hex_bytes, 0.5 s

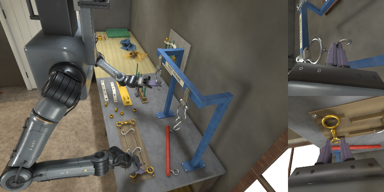R 64 882 489, 59 79 18, -30 0 95, 26. L 147 606 875, 79 -35 -51, 60 61 51, 4. Base. Camera 941, 6 63 78, 100 -9 0

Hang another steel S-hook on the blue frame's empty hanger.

800800800800800800B8E7F07C58508208007BDFFF800800800
